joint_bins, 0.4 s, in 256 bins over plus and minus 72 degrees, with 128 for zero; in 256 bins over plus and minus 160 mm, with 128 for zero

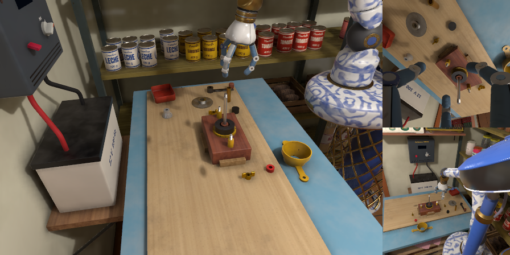R joints 12 19 26 98 -14 55 -92, 546 61 233, 20 -2 -98, -35 93 -9, 81, tips 0 -49 147, 42 24 147, -42 24 147. Torso joints 554. Base. Camera 771 828 593, -9 -80 -60, -99 14 -5

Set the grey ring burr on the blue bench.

111 135 130 120 116 126 140 147 128 128 128 128 128 128 128 128 128 128 128 128 128
